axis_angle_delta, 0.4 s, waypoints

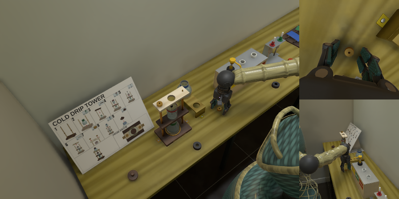R 631 -181 783, 0 0 -100, 87 49 0, 62. Camera -29 366 1885, 62 -14 -77, -35 -93 -10

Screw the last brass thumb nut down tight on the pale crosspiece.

position: 0.0 0.0 0.0; rotation: 0.21 -0.98 0.07 0.1; gripper: 2.2
